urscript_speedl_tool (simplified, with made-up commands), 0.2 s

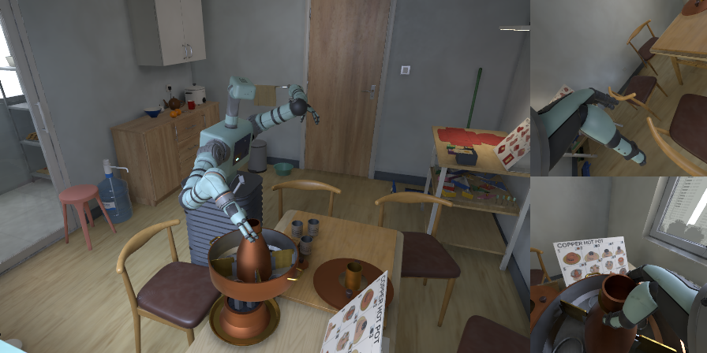R -45 582 856, 56 82 9, 16 0 -99, 47, tips 8 11 104, 17 68 105, 3 72 105. L 261 530 1945, 0 100 0, -88 0 47, 81, tips 13 10 103, 18 -89 104, 3 -90 105. Base. Camera 1658, -1 42 91, 100 1 0

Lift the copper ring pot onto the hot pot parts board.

right: speedl(in_tool([0.119, -0.107, 0.078, 0.00, 0.00, 0.00]), a=5)
right: rq_move(153)
right: set_thumb([0.000, 0.000, 0.000])
right: set_index([0.000, 0.000, 0.000])
right: set_middle([0.000, 0.000, 0.000])
left: speedl(in_tool([0.000, 0.000, 0.000, 0.00, 0.00, 0.00]), a=5)
left: rq_move(0)
left: set_thumb([0.000, 0.000, 0.000])
left: set_index([0.000, 0.000, 0.000])
left: set_middle([0.000, 0.000, 0.000])
set_base([0.000, 0.000, 0.00])
